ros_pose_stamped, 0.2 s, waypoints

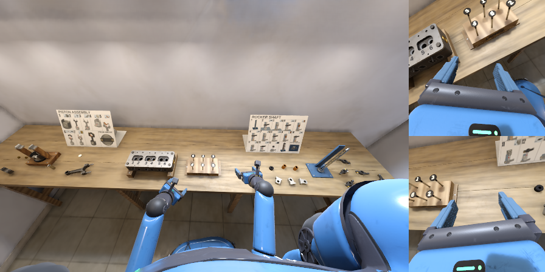R 460 -308 168, 76 -4 -65, -5 -100 0, 94. L 425 86 166, 65 -29 -70, -65 -69 -32, 81. Base. Camera 107 -12 906, 66 -10 -74, -15 -99 0
right_pose: {position: {x: 0.4598, y: -0.3079, z: 0.1682}, orientation: {x: 0.908, y: -0.023, z: 0.418, w: 0.010}}
right_gripper: {position: 0.0940}
left_pose: {position: {x: 0.4251, y: 0.0860, z: 0.1662}, orientation: {x: -0.833, y: 0.396, z: -0.386, w: 0.007}}
left_gripper: {position: 0.0810}
base: {forward: 0.0000, left: 0.0000, turn_left: 0.000}

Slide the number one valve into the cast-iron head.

right_pose: {position: {x: 0.4605, y: -0.3077, z: 0.1681}, orientation: {x: 0.908, y: -0.023, z: 0.418, w: 0.010}}
left_pose: {position: {x: 0.4689, y: 0.0530, z: 0.1667}, orientation: {x: -0.834, y: 0.382, z: -0.397, w: -0.033}}
left_gripper: {position: 0.0749}
base: {forward: 0.0006, left: 0.0003, turn_left: -0.001}
